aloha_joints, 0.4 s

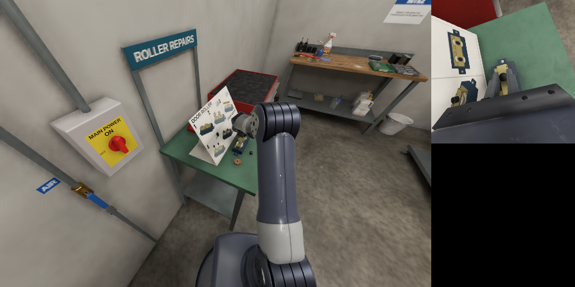R joints -11 50 71 145 -34 57, 703 56 71, 53 -22 -82, -36 -93 2, 17. Torso joints 522. Base. Camera 22 162 669, 69 7 -72, 11 -99 0
[-0.197, 0.879, 1.232, 2.530, -0.590, 1.000, 0.15, 0.522, 0.000, 0.000, 0.000]

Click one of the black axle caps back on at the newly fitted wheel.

[-0.198, 0.879, 1.226, 2.537, -0.597, 0.992, 0.29, 0.523, 0.000, 0.000, 0.000]
